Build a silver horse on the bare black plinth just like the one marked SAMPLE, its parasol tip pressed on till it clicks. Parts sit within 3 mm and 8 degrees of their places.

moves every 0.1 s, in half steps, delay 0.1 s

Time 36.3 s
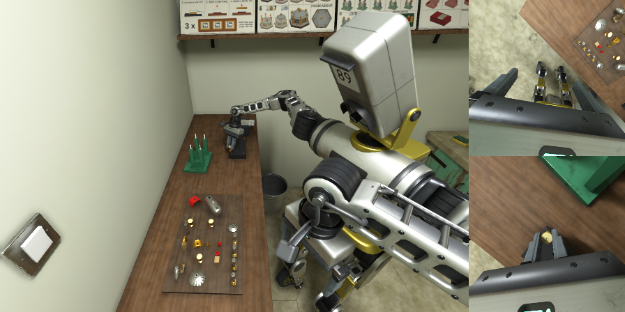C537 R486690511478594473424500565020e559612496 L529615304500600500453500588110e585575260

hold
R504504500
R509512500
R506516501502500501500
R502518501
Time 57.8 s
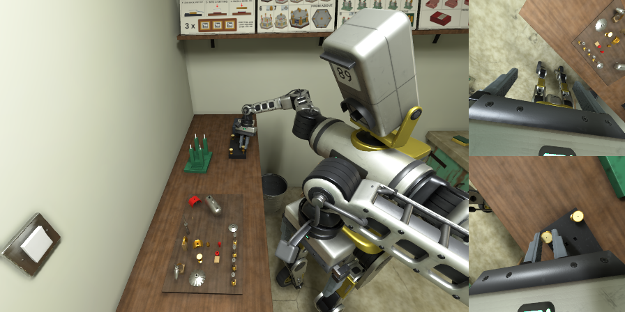C537 R506689510485594468410500543020e573612495 L529615304500600500453500588110e585574260

hold
R502508501501500498500
R504516502
R502520501
R498518499
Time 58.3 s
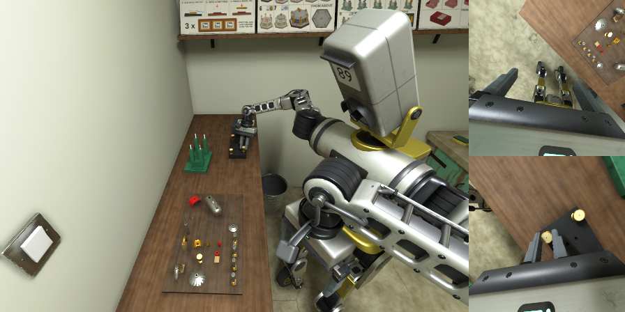C537 R506691510486594469410501543020e572612495 L529615304500600500453500588110e585574260

R500518500
R500516500
R500510500
hold
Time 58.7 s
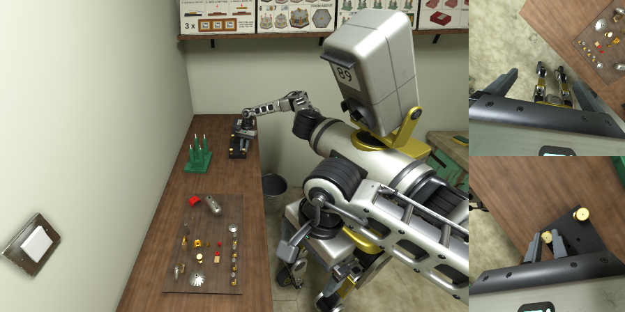C537 R506695510486594469410501543020e571614495 L529615304500600500453500588110e585574260

hold
R500502500500500500510
hold
hold
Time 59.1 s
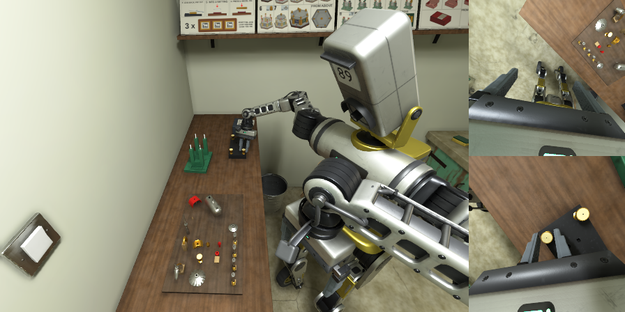C537 R506695510486594469410501543030e571614495 L529615304500600500453500588110e585574260

R500500500
R500496500
R500488500
R500476500
R500466500
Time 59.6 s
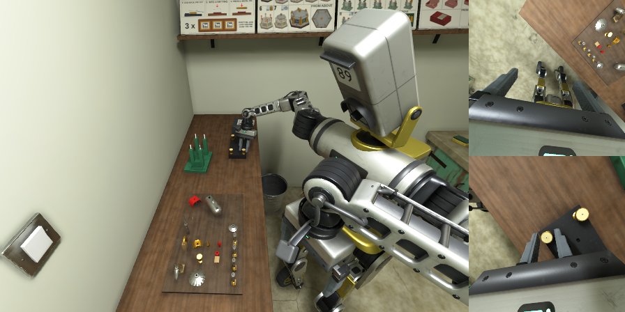C537 R506694510486594469409500543030e571613495 L529615304500600500453500588110e585574260

R497460488500500500508
R491462464
R482466438e516484499
R477472415e512486499
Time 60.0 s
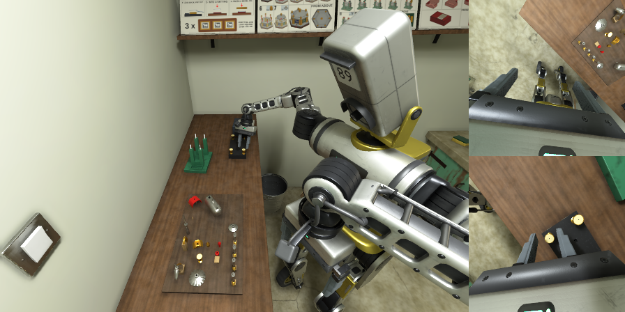C537 R505686507486594469409500542038e574608495 L529615304500600500453500588110e585574260

R473478405e502482501
R471484401e488482503
R471490399498500499500e480492504
R471490399e473494505
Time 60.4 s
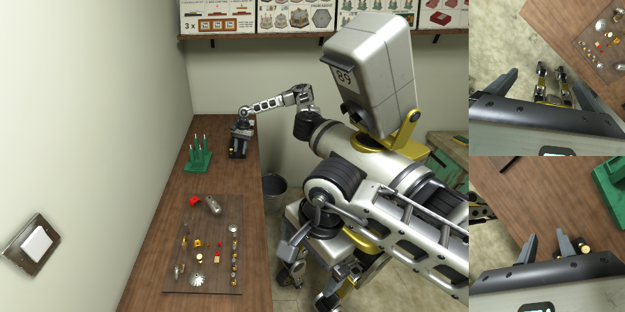C537 R499681486486594469409500543038e574605495 L529615304500600500453500588110e585575261

R472490397e464494505
R472492397e455496505
R471494399e449498504
R471494399e438502503
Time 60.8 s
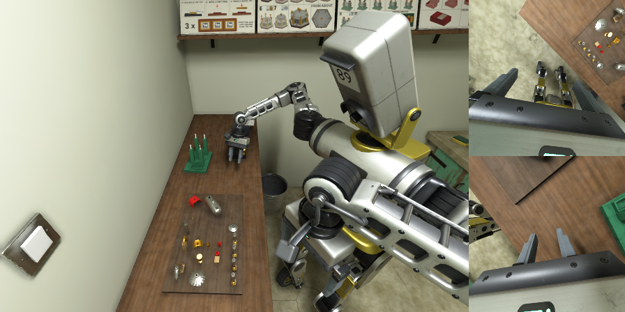C537 R493679464486594469410501543038e566603496 L529615304500600500453500588110e585574260

R471496399e429502499
R471498399e420504494
R471498399e415506487
R471498399
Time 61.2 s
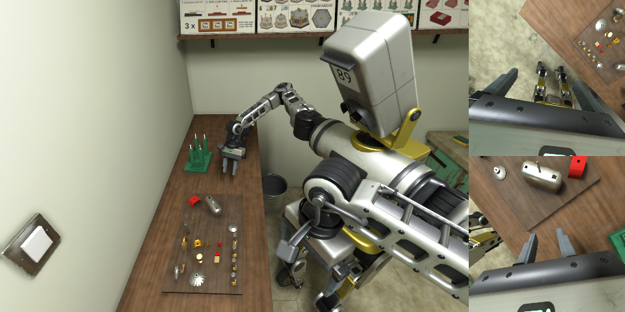C537 R486679441486594469409501543038e551604496 L529615304500600500453500588110e585574260

R471500399
R471500399
R471502399
R471502399
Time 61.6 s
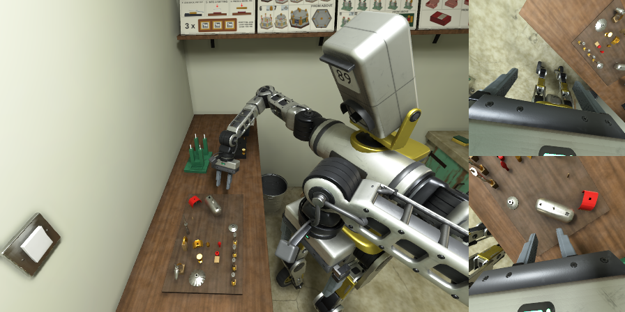C537 R479679419486594469410501543038e529605490 L529615304500600500453500588110e585575261

R471504401
R472506402e414504429
R473508400e419498420
R471508399e428502416
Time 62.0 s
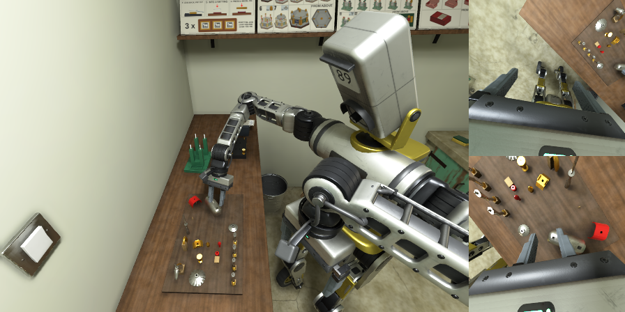C537 R473680396486594469410501543038e509607476 L529615304500600500453500588110e585574261

R471510399
R471514401
R471518404
R471522404
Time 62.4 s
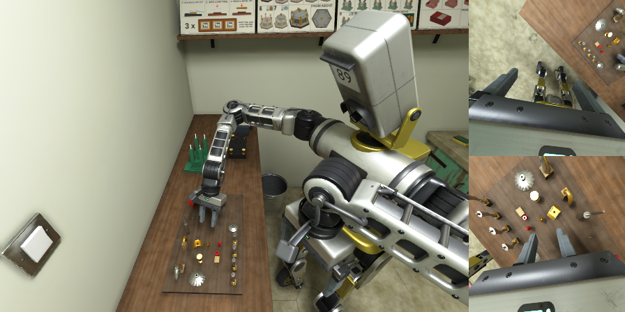C537 R466682374486594469410501543038e494608456 L529615304500600500453500588110e585574260

R475528414
R481534430
R487532454
R493526479
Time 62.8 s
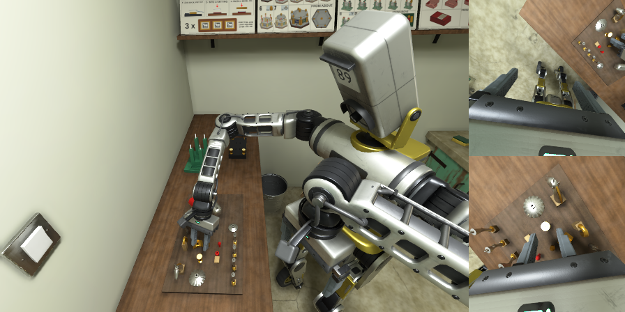C537 R461688355486594469410501543038e487613437 L529615304500600500453500588110e585574260

R496518494
hold
hold
hold
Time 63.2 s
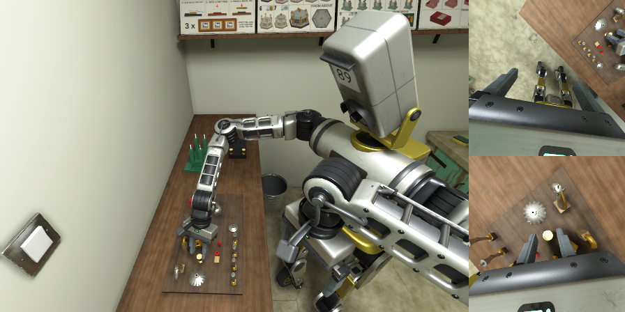C537 R460692352486594469410501543038e487615433 L529615304500600500453500588110e585574260

R499508502502502501497
R499516502
R500524500
R500528500
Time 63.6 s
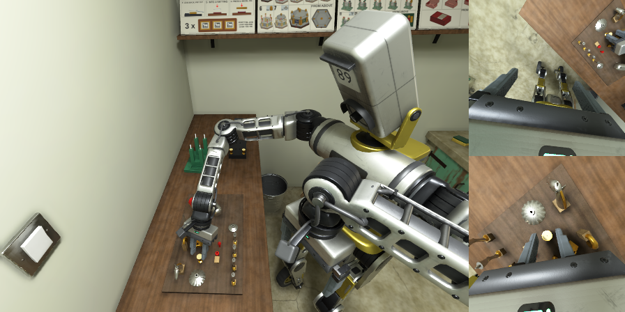C537 R460695352485594470410500544035e487616433 L529615304500600500453500588110e585574260

R500524500499500502500e499504493
R500514500
R500506500
hold
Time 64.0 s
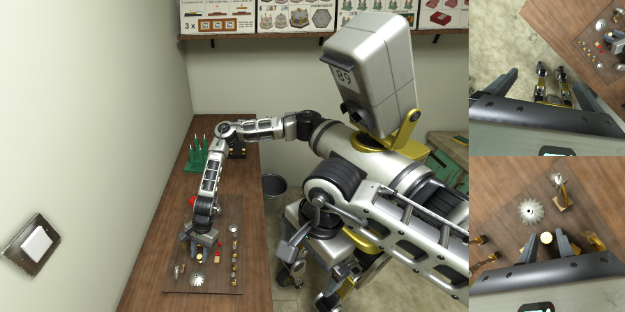C537 R460699352485594469410499544035e487617432 L529615304500600500453500588110e585575261

hold
R500500500500500500494
hold
hold
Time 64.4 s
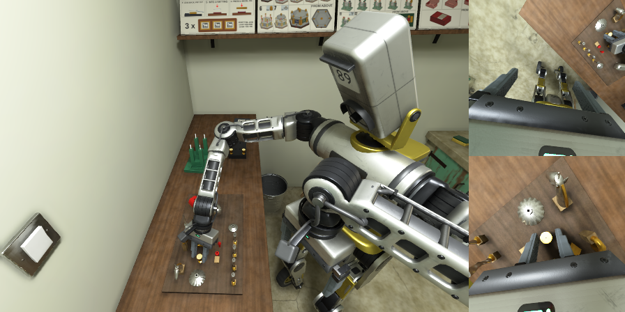C537 R460699352485594469410499544029e487618432 L529615304500600500453500588110e585575261

R500500500500500500494
hold
R500500500500500500494
hold
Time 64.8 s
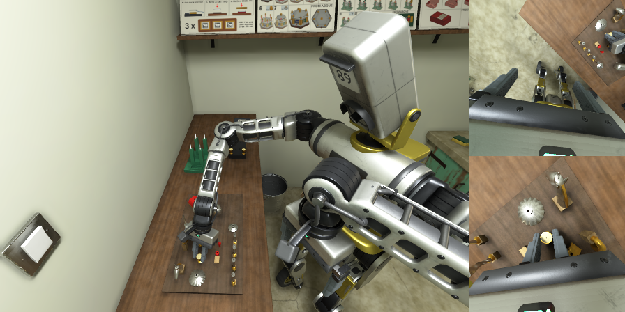C537 R460699352484594469410499544021e487618432 L529615304500600500453500588110e585575261

R500500500500500500494
hold
R500500500500500500494
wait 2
R500496500501500498500
R503490499
R501478498
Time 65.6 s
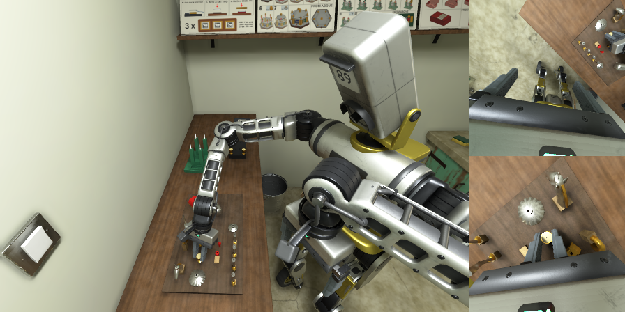C537 R460699352485594470410500544020e487618432 L529615304500600500453500588110e585575261

R501470503
R504452515
R507438530500504500500
R512438557500510500500
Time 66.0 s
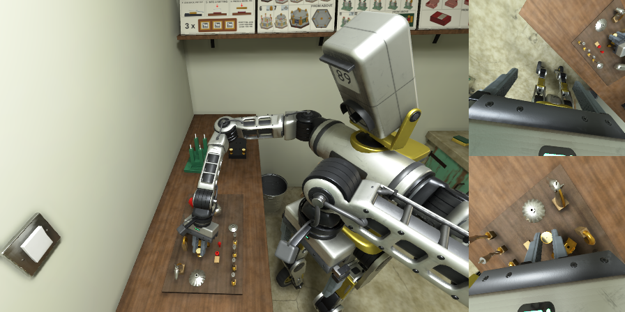C537 R461690354485594470410500544020e487614435 L529615304500600500453500588110e585575261

R519446580501512498500
R523458594501514498500
R524470601500514500500
R525480604500516500500
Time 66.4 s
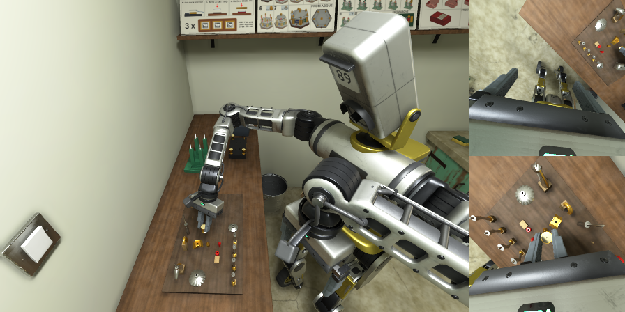C537 R465679372482594471415500553020e492608452 L529615304500600500453500588110e585575261

R525484604501516498500
R524488605501516498500
R524490605501516498500
R524494605501516498500
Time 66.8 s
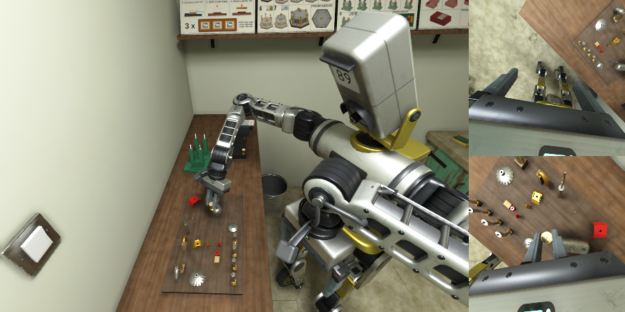C537 R470675395478594473422500563020e505606473 L529615304500600500453500588110e585575261

R524496605500516500500
R524496605500516500500
R523498603500516500500
R523500603502516501500e602500541
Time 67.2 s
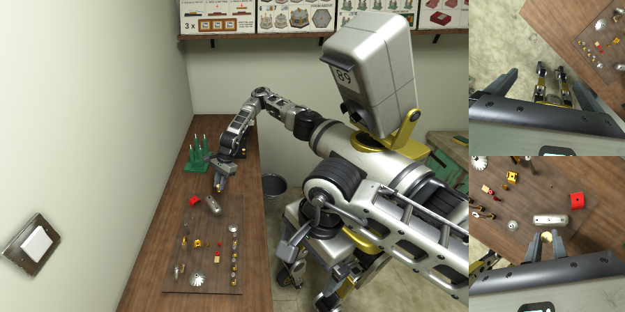C537 R476674419475594476431500572020e526605489 L529615304500600500453500588110e585575261

R524502605503516499500e607502532
R524502605501516498500e604498524
R524502605500516500500e598494514
R524506605500516500500e590496506
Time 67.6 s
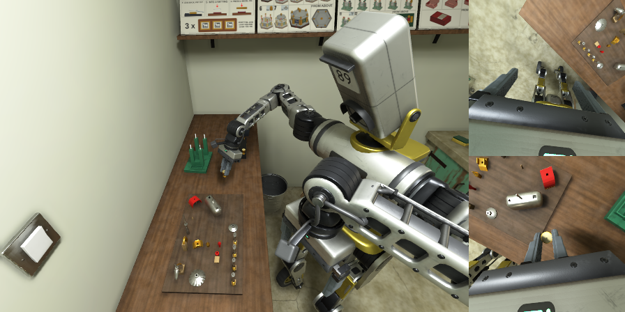C537 R482674442473594480440500580020e549605496 L529614304500600500453500588110e585575261

R524506605500516500500e580496501
R524506605500516500500e573496496
R524506605500516500500e563500493
R522508604502516501500e553500492
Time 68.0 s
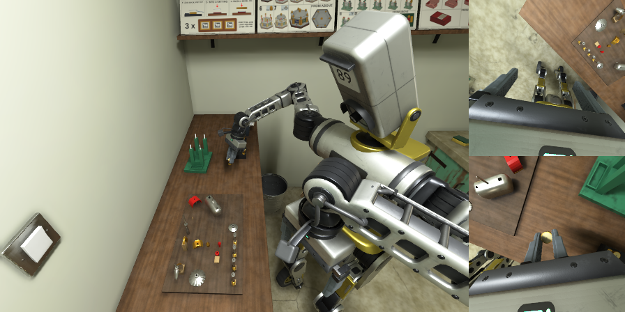C537 R488675466470594483450500587020e568604496 L529615304500600500453500588110e585574260

R524510605503516499500e544500492
R524510605501516498500e537506492
R524510605500516500500
R524510605502516501500
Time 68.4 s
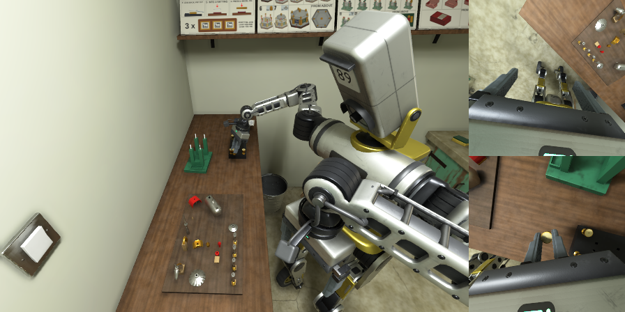C537 R493677489469594487461500592020e579605494 L529615304500600500453500588110e585574260

R524510605502516501500
R524512605500516500500e508516497
R525514604500516500500e501522498
R525514604501516498500e490522502
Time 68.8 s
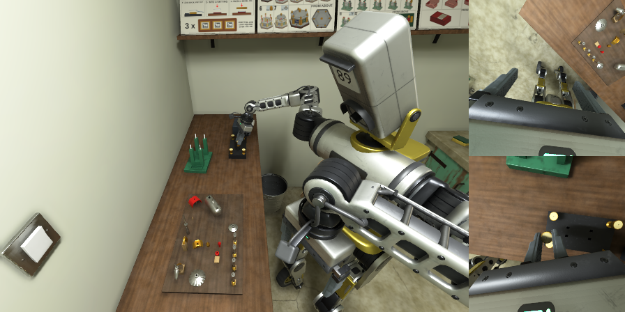C537 R499680512467594490473500596020e582607493 L529615304500600500453500588110e585575260

R524518605503516499500
R522518604502516501500
R522518600502516501500
R519520587503514499500
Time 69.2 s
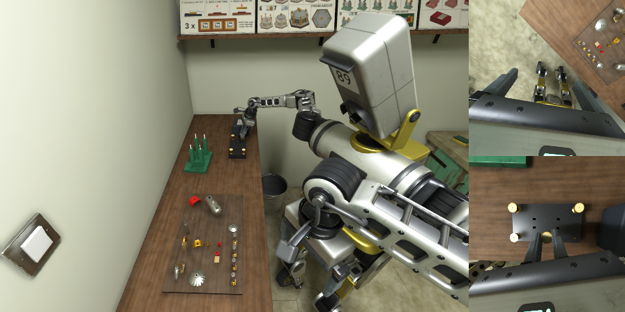C537 R505684535466594495485500599020e578612494 L529615304500600500453500588110e585575261

R517518571501510498500
R510516547500508500500
R507514526
R503506512503502499500
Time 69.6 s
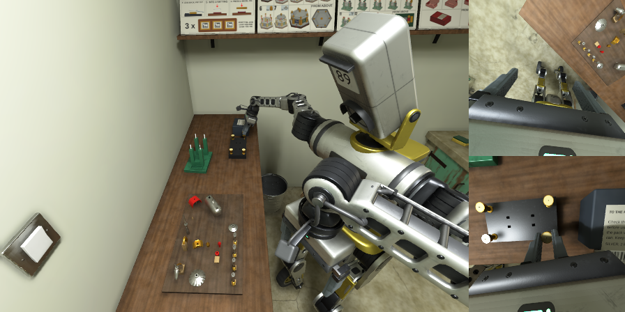C537 R508688549466594497492500600020e569617495 L529615304500600500453500588110e585575261

hold
R500500500
hold
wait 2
R501506498497500501500
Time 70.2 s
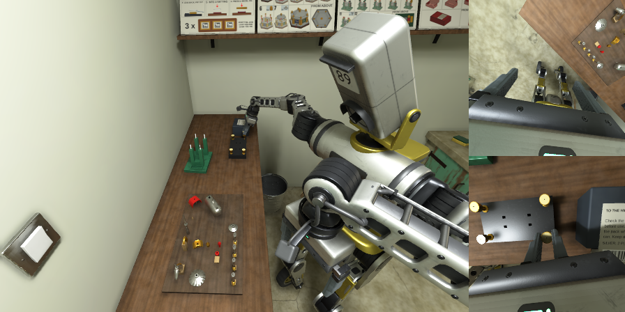C537 R508688550466594498492499600020e568617495 L529615304500600500453500588110e585575261

R501514498496500503500
R498516499
R498516499
R500518500
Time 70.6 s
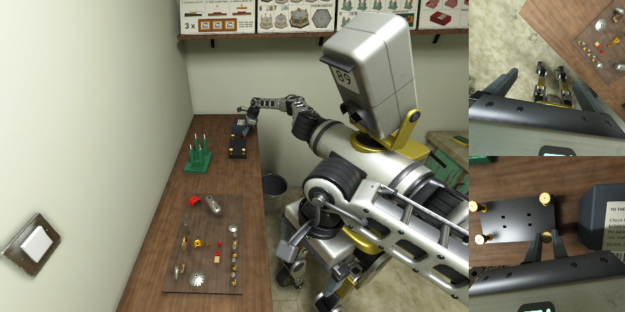C537 R508691549465594496492501600020e568619495 L529615304500600500453500588110e585575261

R500518500
R500514500
R500510500
R500506500
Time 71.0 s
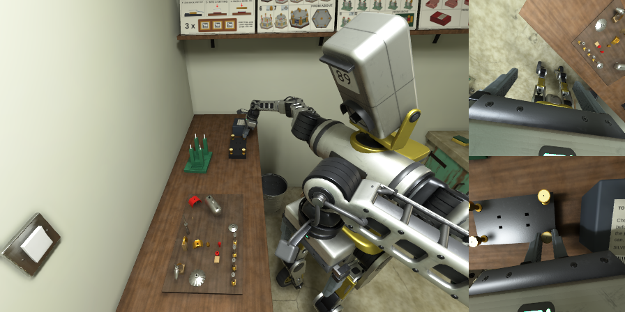C537 R508694549465594497492501600020e566621494 L529615304500600500453500588110e585575261

hold
hold
R500502500498500499510
hold
R500502500500500500500
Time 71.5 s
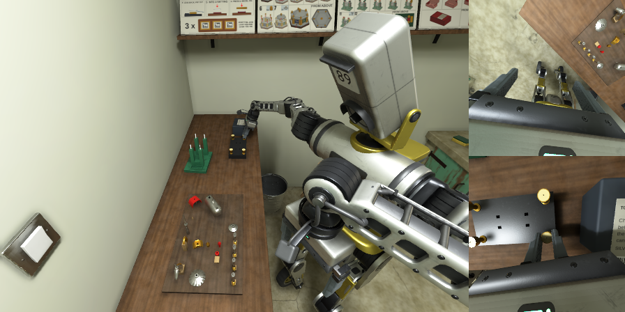C537 R508695549465594496492501600020e566622494 L529615304500600500453500588110e585575261

hold
R500494500
R500484500
R500474500
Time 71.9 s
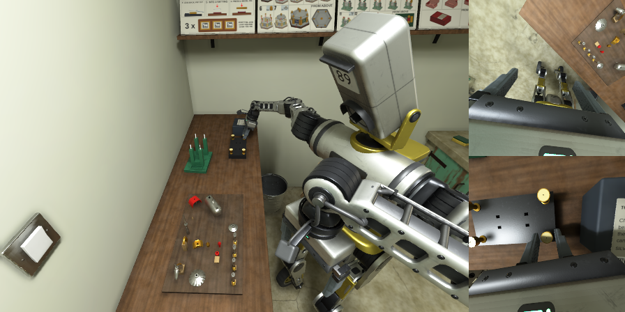C537 R508695549465594496492501600030e566622494 L529615304500600500453500588110e585575261

R500466500
R489468495500500500504
R472472484
R456476463501500498500e504486502
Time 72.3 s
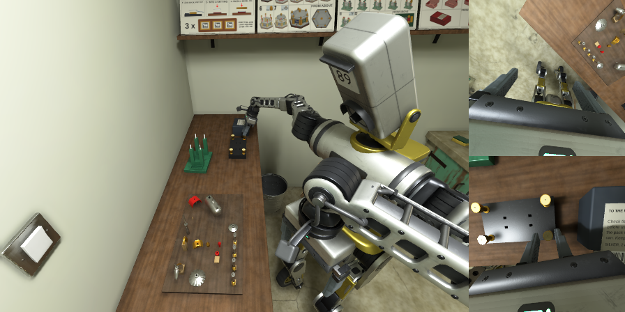C537 R507688549465594496492501600034e568617495 L529615304500600500453500588110e585575261

R452478434500502496500
R455480414
R463484404500502496500
R469486400
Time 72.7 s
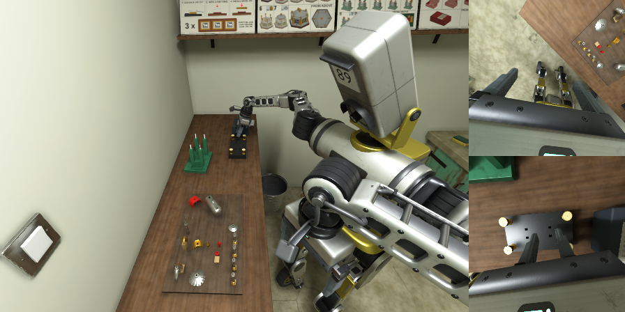C537 R497683536467594497493501600034e571612495 L529615304500600500453500588110e585574260

R472490397498500495500e506474501
R477490397498502495500e502476501
R478490396500502496500e495478502
R480492395500502496500e486482502
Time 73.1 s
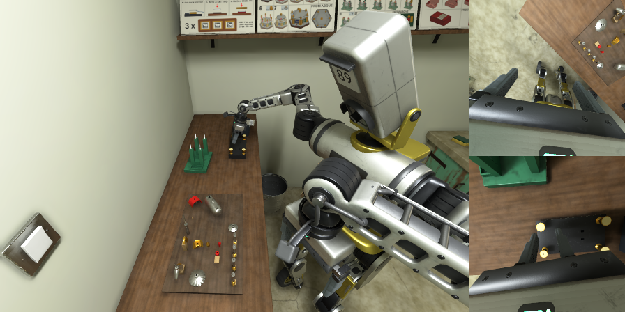C537 R491681513471596498494501600034e572605496 L529615304500600500453500588110e585574261

R480494395498502495500e479484503
R484494396498502495500e474488503
R484494396498502495500e465492503
R487494395498502495500e461494503
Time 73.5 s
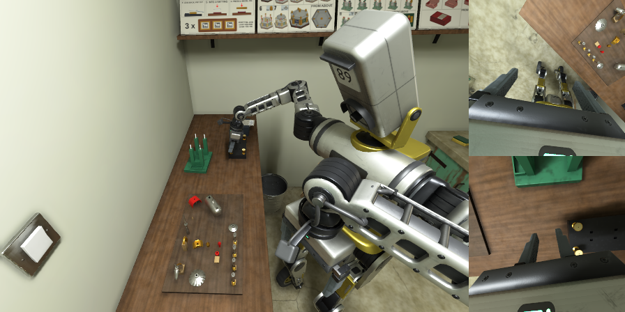C537 R486679490475597498496501600034e568601496 L529615304500600500453500588110e585574260

R487496395500500496500e448498501
R488496396500500496500e445506500
R489496395498502495500e435508497
R491498395499502493500e427510493
